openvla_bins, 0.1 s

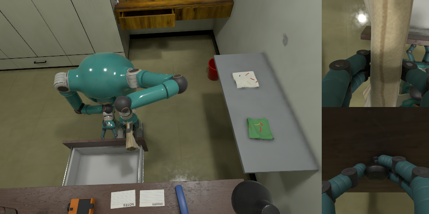R -359 242 1257, 9 98 -18, -100 9 1, 21, tips 0 -21 144, 12 12 146, -12 22 146. L -156 114 986, 4 53 84, -100 9 -1, 14, tips 0 32 145, 12 2 146, -12 0 146. Base. Camera 1840, -5 -53 -85

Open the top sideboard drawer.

128 128 128 128 128 128 11 128 128 128 128 128 128 128 128 128 126 131 128 128 124 122 1 128 128 128 128 128 128 128 128 128 128 128 128
